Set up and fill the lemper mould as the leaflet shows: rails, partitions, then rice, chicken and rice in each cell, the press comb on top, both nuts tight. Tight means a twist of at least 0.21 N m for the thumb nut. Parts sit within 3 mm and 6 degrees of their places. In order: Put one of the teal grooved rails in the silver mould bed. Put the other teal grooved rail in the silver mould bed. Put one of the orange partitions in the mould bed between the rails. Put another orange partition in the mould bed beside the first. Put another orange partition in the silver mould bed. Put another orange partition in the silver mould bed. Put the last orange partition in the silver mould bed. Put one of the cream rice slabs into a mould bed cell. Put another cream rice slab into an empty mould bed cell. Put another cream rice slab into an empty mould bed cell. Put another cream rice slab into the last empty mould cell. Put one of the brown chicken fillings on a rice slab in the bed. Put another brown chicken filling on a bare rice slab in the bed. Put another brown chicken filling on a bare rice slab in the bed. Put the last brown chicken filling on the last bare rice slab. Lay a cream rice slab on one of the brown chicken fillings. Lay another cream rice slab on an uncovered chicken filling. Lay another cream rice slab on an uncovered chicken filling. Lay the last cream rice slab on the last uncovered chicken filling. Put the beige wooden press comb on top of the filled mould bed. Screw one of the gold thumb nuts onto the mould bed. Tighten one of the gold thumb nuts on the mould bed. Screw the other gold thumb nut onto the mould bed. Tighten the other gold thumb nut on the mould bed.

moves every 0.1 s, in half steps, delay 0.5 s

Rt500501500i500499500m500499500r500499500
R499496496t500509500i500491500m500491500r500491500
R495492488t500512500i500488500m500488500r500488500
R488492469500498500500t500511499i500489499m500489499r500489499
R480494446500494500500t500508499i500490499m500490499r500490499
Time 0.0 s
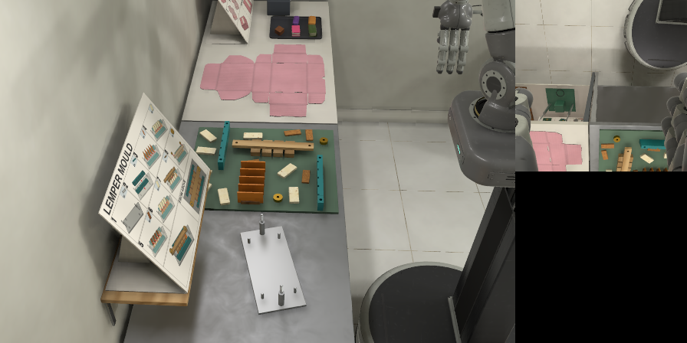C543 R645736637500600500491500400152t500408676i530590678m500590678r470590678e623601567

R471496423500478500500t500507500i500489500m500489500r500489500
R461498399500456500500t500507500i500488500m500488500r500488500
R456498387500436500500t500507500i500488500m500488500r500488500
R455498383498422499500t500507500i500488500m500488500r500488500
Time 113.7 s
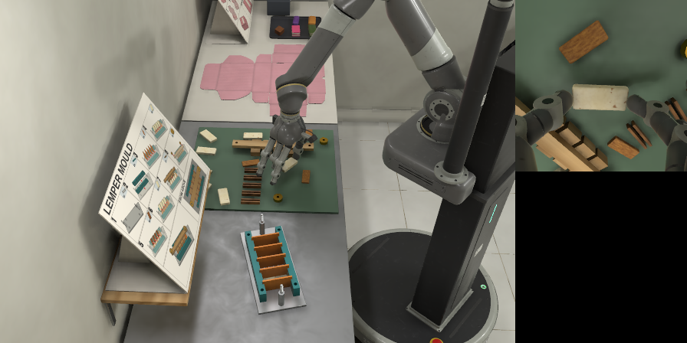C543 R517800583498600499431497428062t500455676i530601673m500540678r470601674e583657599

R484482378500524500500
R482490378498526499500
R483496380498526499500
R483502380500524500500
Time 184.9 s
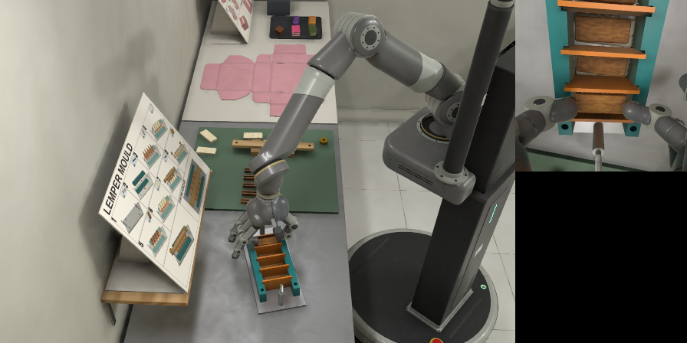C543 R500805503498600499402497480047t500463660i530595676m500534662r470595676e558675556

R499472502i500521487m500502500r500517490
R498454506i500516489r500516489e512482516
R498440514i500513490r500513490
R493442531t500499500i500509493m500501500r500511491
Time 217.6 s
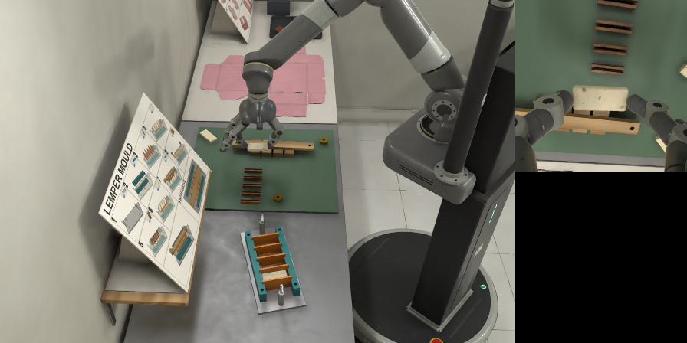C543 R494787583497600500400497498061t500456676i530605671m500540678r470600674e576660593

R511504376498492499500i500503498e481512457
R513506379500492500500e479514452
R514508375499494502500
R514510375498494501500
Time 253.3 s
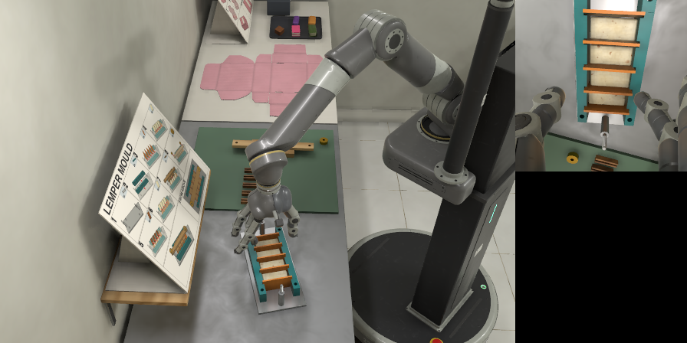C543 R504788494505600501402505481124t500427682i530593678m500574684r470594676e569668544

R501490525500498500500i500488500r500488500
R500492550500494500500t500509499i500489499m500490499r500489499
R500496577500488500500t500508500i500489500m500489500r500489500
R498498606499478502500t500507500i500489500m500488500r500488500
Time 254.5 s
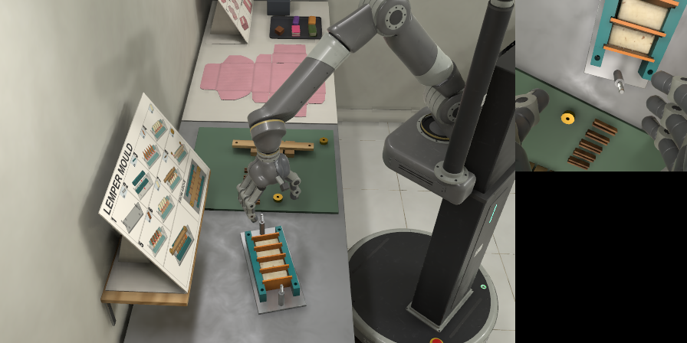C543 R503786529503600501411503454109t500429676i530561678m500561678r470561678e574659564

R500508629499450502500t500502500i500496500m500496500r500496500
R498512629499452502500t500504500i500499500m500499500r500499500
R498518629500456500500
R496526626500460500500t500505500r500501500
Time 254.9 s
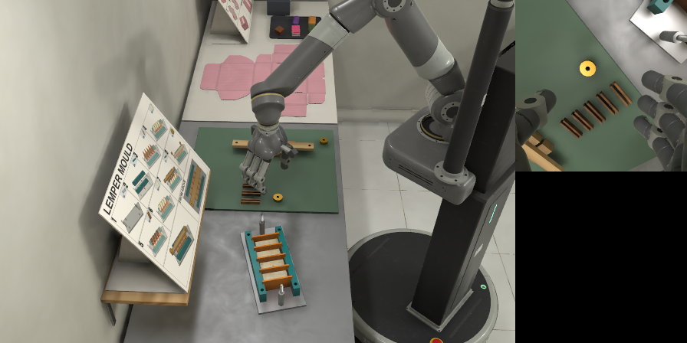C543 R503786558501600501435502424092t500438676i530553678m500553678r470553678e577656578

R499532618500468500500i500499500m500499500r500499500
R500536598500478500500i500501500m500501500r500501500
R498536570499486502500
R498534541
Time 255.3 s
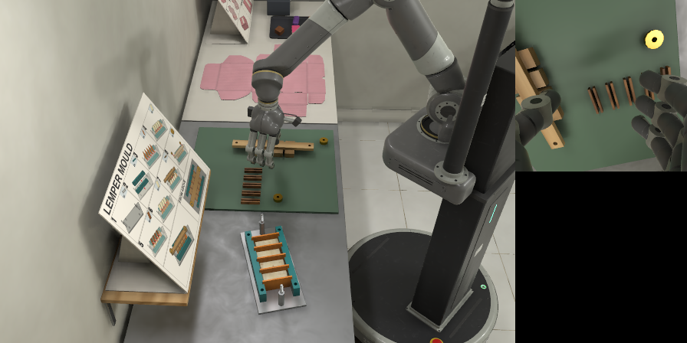C543 R502788586500600500468500405085t500442676i530551678m500551678r470550678e579657592

R500526521502498501500
R500512506
hold
hold
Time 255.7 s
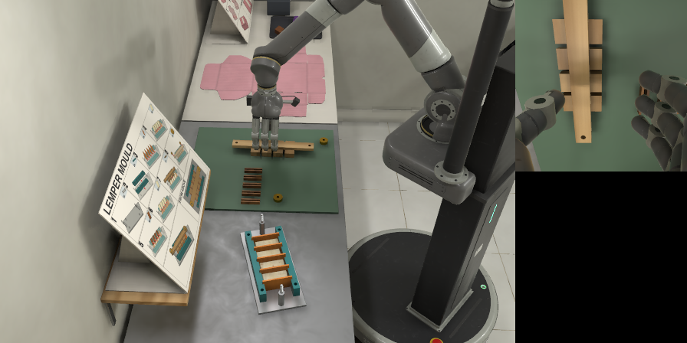C543 R502796610500600500490500401082t500446676i530551678m500551678r470551678e576663604

hold
R500516500
R498534499500502500500
R498540499
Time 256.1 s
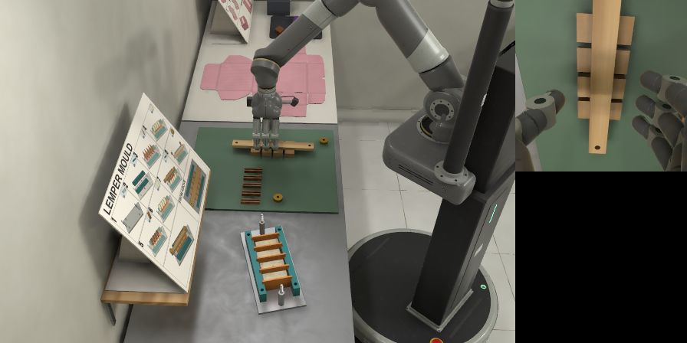C543 R502800614500600500492500400083t500446676i530551678m500551678r470551678e575665606

R500538500
R500530500
R500522500
R500510500
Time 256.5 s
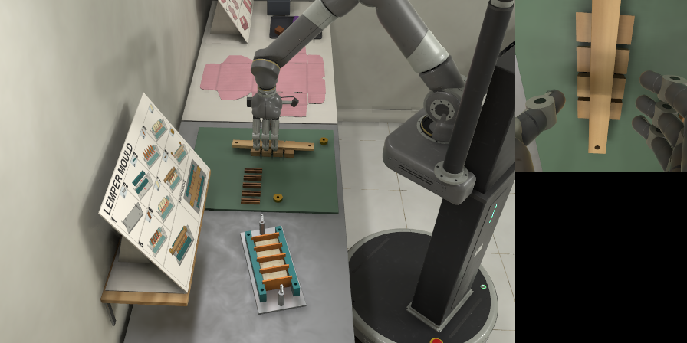C543 R502802614500600500492500400083t500446676i530551678m500551678r470551678e573667606

hold
hold
Rt500508500i500492500m500492500r500492500
Rt500512500i500488500m500488500r500488500
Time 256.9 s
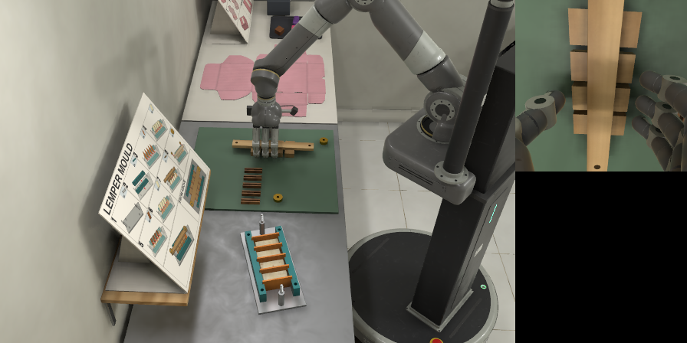C543 R502810614500600500491500400083t500446676i530551678m500551678r470551678e570670608

Rt500512500i500488500m500488500r500488500
Rt500512500i500488500m500488500r500488500
Rt500502500i500499500m500499500r500499500
Rt500508498i500497499m500497499r500497499
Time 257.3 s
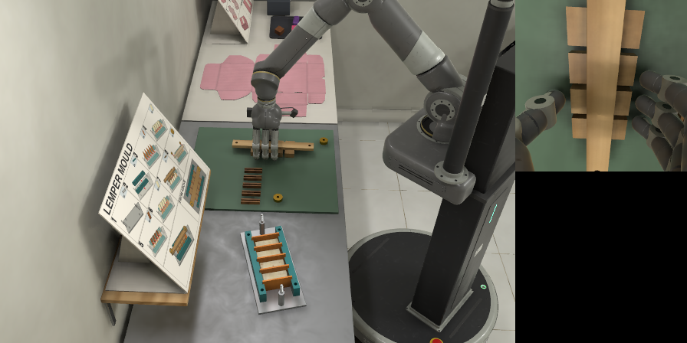C543 R502811614500600500491500400082t500446676i530551678m500551678r470551678e570671608

Rt500515497i500495499m500495499r500495499
Rt500517496i500492498m500493498r500492498
Rt500517497i500491499m500491499r500491499
R500498500r500490499
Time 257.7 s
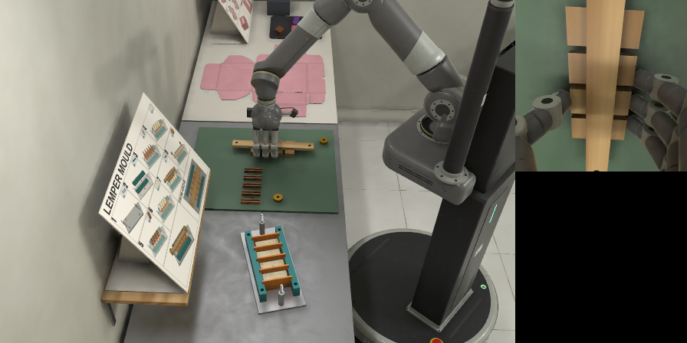C543 R502811614500600500491500400065t500454676i530542679m500542678r470542679e570670608

R500492500
R500482500i500490498
R500464494
R501446484
R502434459500506500500
R501432427500514500500
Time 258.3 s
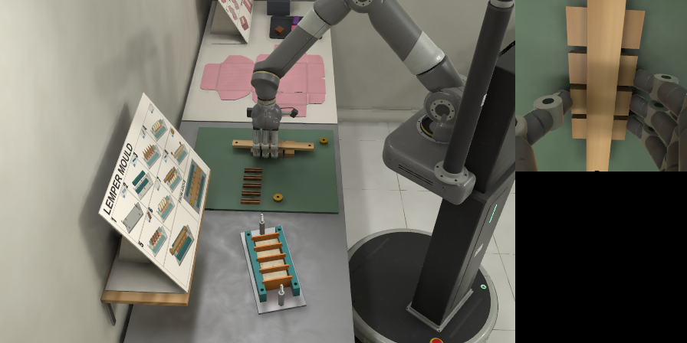C543 R502811614500600500491500400063t500456676i530542678m500542678r470542678e570670608

R500440400501522498500
R500452387501530498500
R499464381500536500500
R503472378498540499500
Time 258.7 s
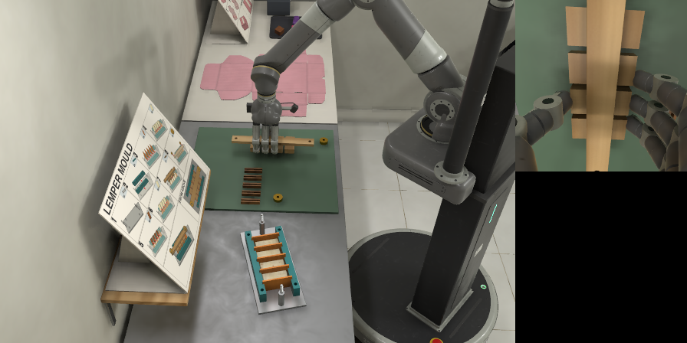C543 R502802611500600500490500400063t500455676i530541678m500541678r470541678e575664604

R501478377498544499500
R501486377500546500500
R501490375500548500500
R501494375498548499500
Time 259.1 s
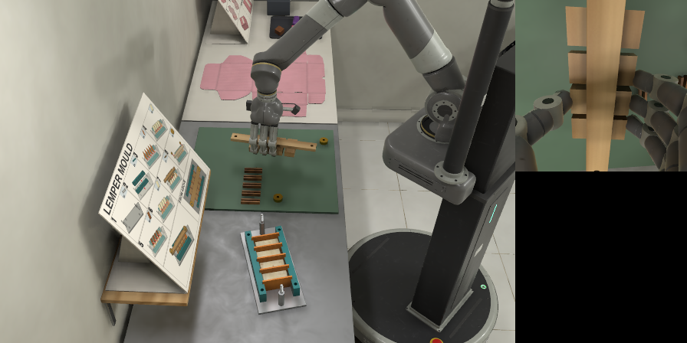C543 R501790589499600501471500404063t500455676i530541678m500541678r470541678e578657590

R501498377498548499500
R501500377498546499500
R501500375498546499500
R501500375500544500500
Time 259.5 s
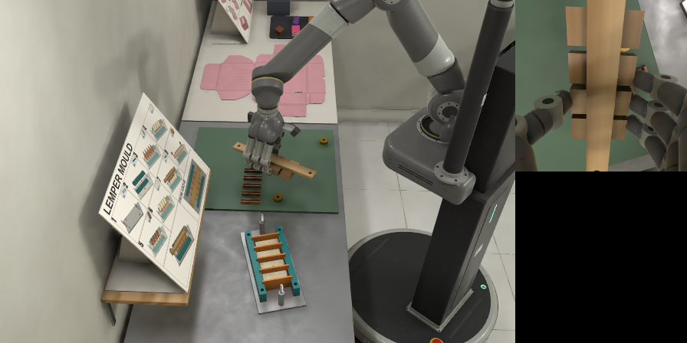C543 R502786562499600501441500419063t500455676i530541678m500541678r470541678e578656577

R499502375500540500500
R501508375499536502500
R502516388498528501500
R502522407498520501500
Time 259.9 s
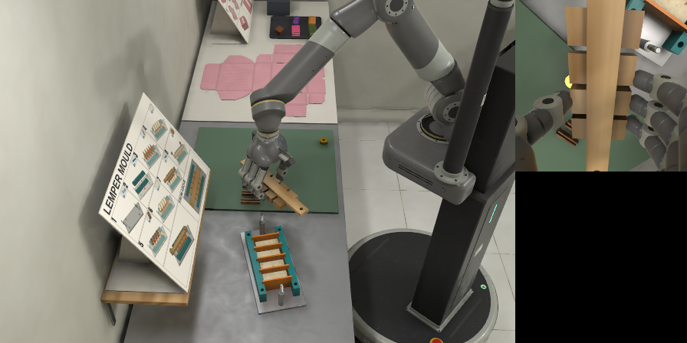C543 R502785534500600500416500446063t500455676i530541678m500541678r470541678e574658563

R501524434498512501500
R499524460
R499518483
R499508496
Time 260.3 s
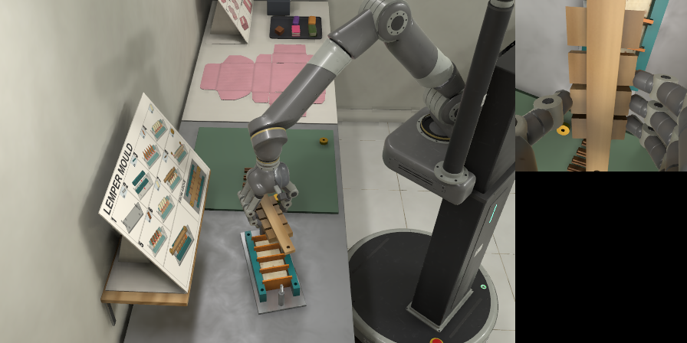C543 R502787507500600501404500473063t500455676i530541678m500541678r470541678e571664549

hold
hold
R500498500500500500500
hold
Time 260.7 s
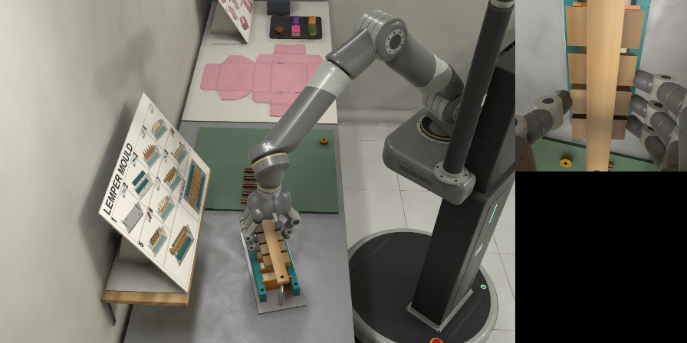C543 R502792494500600500402500481063t500455676i530541678m500541678r470541678e568669543

R502498501
hold
hold
R500504500
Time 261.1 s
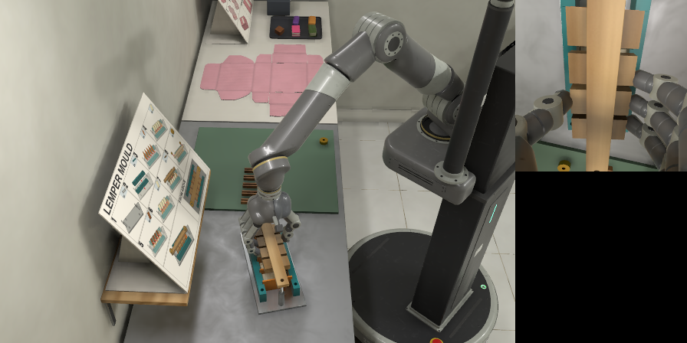C543 R502793494500600500402500481063t500455676i530541678m500541678r470541678e568669543

R498508499
R499510498
R501510498
R502510501
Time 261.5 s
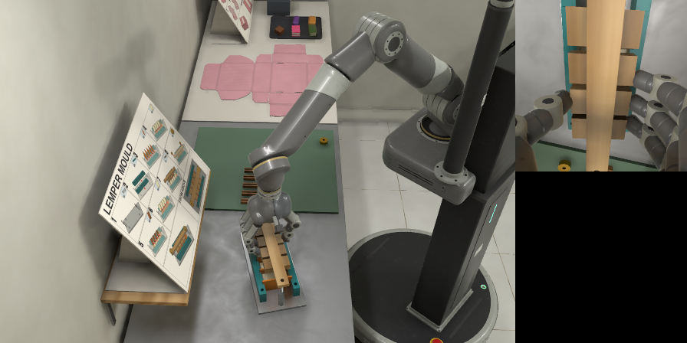C543 R502793494500600500402500481063t500455676i530541678m500541678r470541678e568669543

R500510500
R500510500
R500510500
R502510501
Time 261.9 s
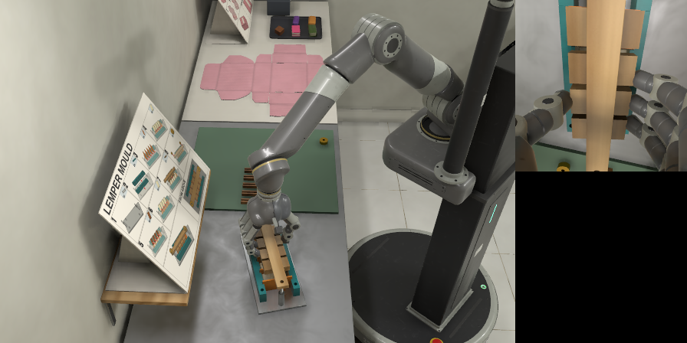C543 R501795493500600500402500481063t500455676i530541678m500541678r470541678e567671542

R500510500
R500510500
R500508500
R502508501
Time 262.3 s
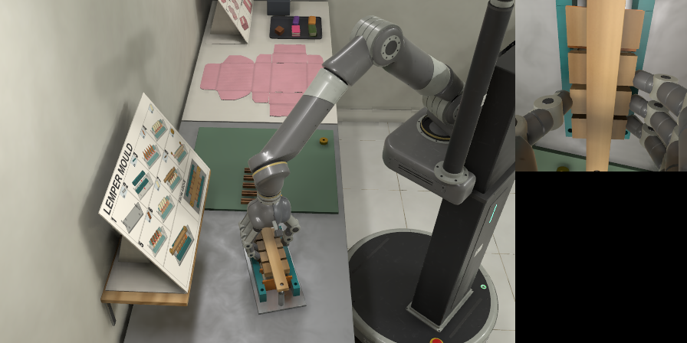C543 R501798493500600500402500481063t500455676i530541678m500541678r470541678e566672542

R502510501
R500510500502500501500
R500506500
R500502500
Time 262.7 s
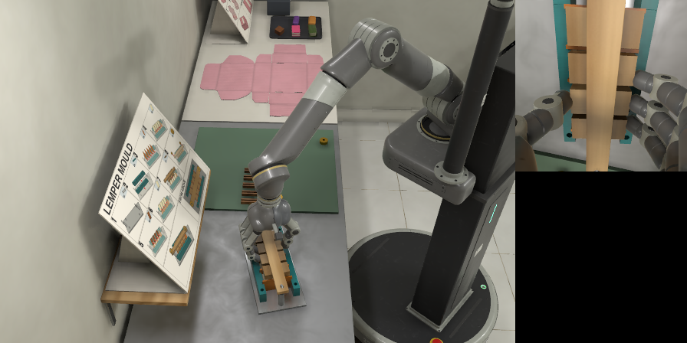C543 R501800493500600500402500481063t500455676i530541678m500541678r470541678e565673541

hold
hold
Rt500511498i500494499m500494499r500494499
Rt500502500i500499500m500499500r500499500
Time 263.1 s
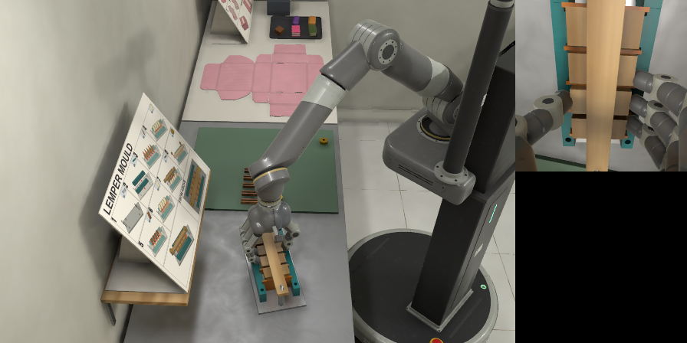C543 R501802493500600501402500481063t500455676i530541678m500541678r470541678e565674540

Rt500499500i500501500m500501500r500501500
Rt500498500i500503500m500503500r500503500
Rt500497500i500504500m500504500r500504500
Rt500495500i500506500m500506500r500506500
Rt500492500i500508500m500508500r500508500
Rt500494500m500506500
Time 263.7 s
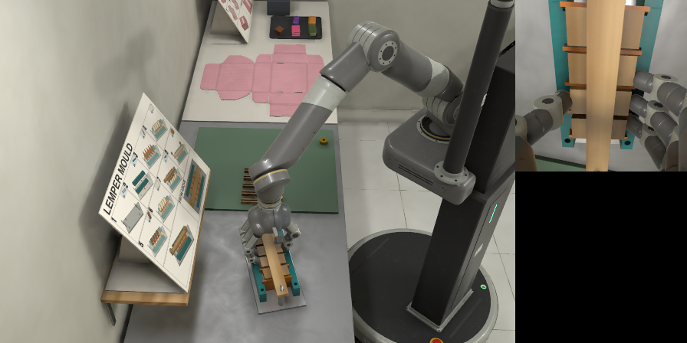C543 R501803493499600501402500481064t500454676i530542678m500542678r470542678e565674540

Rt500497500
hold
hold
R501498502
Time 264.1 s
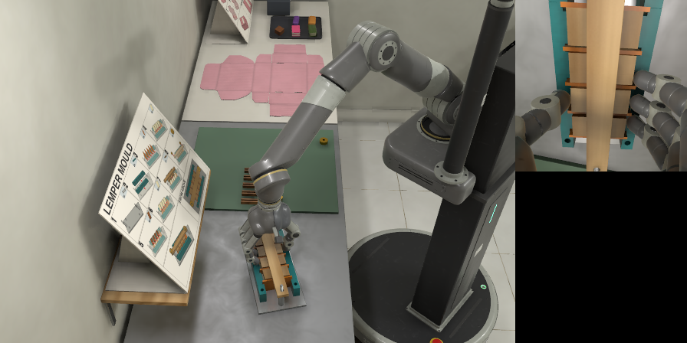C543 R501802493500600501402500481073t500451676i530546678m500547678r470547678e565674540

R501494502
R500488500
R501484498
R500480500
R499474502
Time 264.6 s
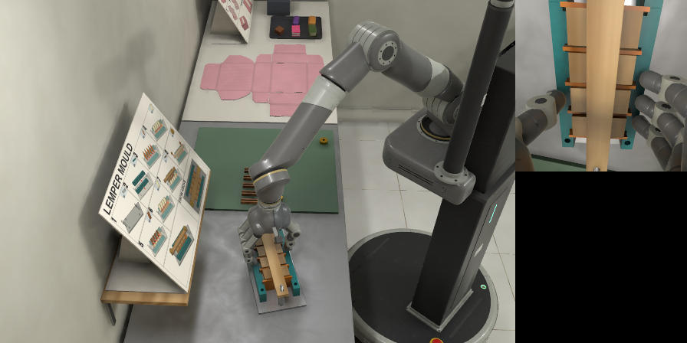C543 R501802493500600501402500481081t500447676i530551678m500551678r470552678e565674540

R501460504
R502450509
R504452522
R505464533
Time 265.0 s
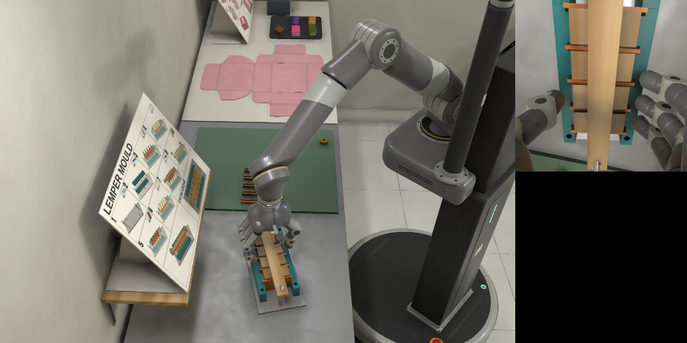C543 R501799493500600501402500481081t500447676i530551678m500551678r470552678e566672541

R504484530
R502500521
R503506511
hold
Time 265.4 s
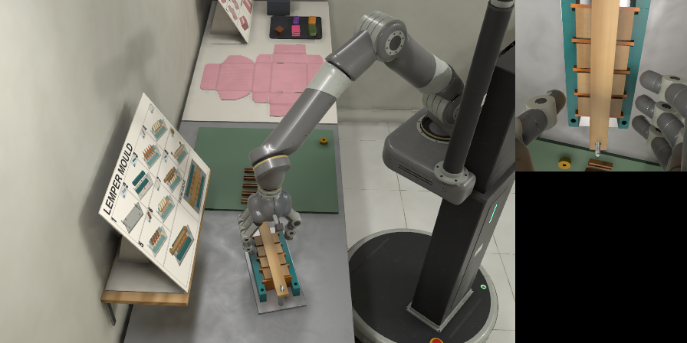C543 R502790496499600501402499481081t500447676i530551678m500551678r470552678e570667544

hold
hold
Rt500496501i500507501m500504501r500506501
Rt500486503i500527500m500514502r500527500
